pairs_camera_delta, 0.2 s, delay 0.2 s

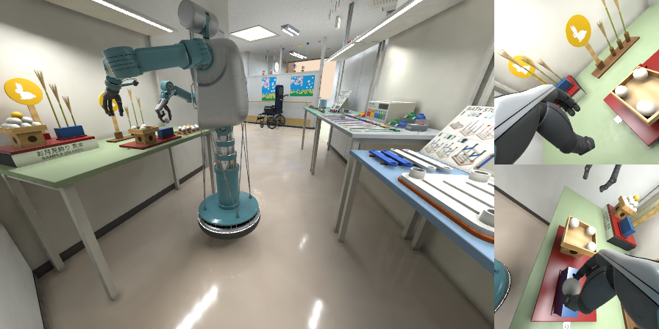R -560 -312 1245, 24 84 49, -70 50 -51, 18, tips 15 24 124, 15 70 125, 7 44 63. L -683 -266 933, 2 93 37, 93 12 -34, 56, tips 15 -11 124, 21 -82 125, 4 -82 125. Base. Camera 1036, -1 -93 -37

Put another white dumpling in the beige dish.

R: position x=-32 y=+22 z=-94 rotation rx=+5.2 ry=+13.8 rz=+0.8 grip=-15 thumb thumb_x=+1 thumb_y=+10 thumb_z=-2 index index_x=+1 index_y=-10 index_z=-2 middle middle_x=+0 middle_y=+0 middle_z=+0 | L: position x=+0 y=+0 z=+0 rotation rx=+0.1 ry=+0.0 rz=+0.0 grip=+1 thumb thumb_x=+0 thumb_y=+1 thumb_z=+0 index index_x=+0 index_y=+0 index_z=+0 middle middle_x=+0 middle_y=+0 middle_z=+0 | base forward=+0 left=+0 turn_left=+0.0
